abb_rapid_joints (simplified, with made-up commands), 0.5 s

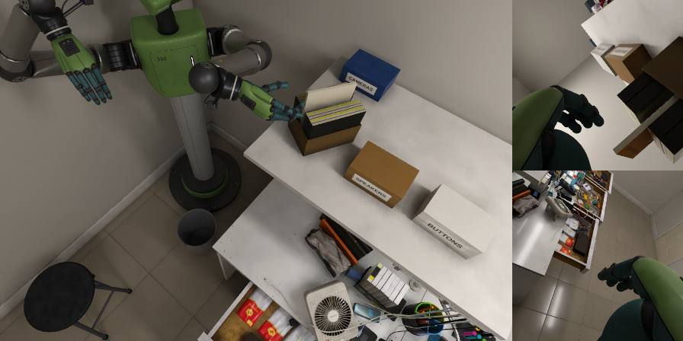R joints 131 49 -69 95 -74 105 -148, 413 -215 1450, 0 0 -100, 92 40 0, 96, tips 15 -12 123, 21 106 124, 4 106 125, -13 107 122, -28 104 102. L joints 118 9 -82 50 18 -115 -29, 629 273 1494, -22 97 -13, -96 -19 23, 56, tips 12 -11 124, 21 -78 126, 4 -86 125, -13 -86 121, -39 -123 85. Camera 1136 29 2094, -47 15 -87, 26 96 3
T_ROB_R: MoveAbsJ [131.1,49.3,-69.1,94.7,-73.5,104.6,-148.0], v10, fine, tool0;
T_ROB_R: g_MoveTo 96.0;
T_ROB_R: Set_thumb [14.9,-12.0,123.1];
T_ROB_R: Set_index [21.1,105.6,124.2];
T_ROB_R: Set_middle [3.9,106.3,125.3];
T_ROB_R: Set_ring [-12.5,106.7,121.6];
T_ROB_R: Set_little [-28.2,104.4,102.2];
T_ROB_L: MoveAbsJ [118.0,9.4,-82.5,49.6,18.5,-115.1,-29.0], v10, fine, tool0;
T_ROB_L: g_MoveTo 56.1;
T_ROB_L: Set_thumb [11.8,-10.7,123.9];
T_ROB_L: Set_index [20.9,-78.0,125.5];
T_ROB_L: Set_middle [4.1,-85.6,125.4];
T_ROB_L: Set_ring [-12.9,-85.8,121.3];
T_ROB_L: Set_little [-38.8,-123.4,84.6];

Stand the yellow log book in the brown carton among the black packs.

T_ROB_L: MoveAbsJ [122.8,1.6,-88.6,41.9,26.2,-115.0,-27.3], v150, fine, tool0;
T_ROB_L: g_MoveTo 55.7;
T_ROB_L: Set_thumb [11.8,-10.8,123.9];
T_ROB_L: Set_index [20.9,-77.9,125.6];
T_ROB_L: Set_middle [4.1,-85.7,125.3];
T_ROB_L: Set_little [-38.8,-123.3,84.7];
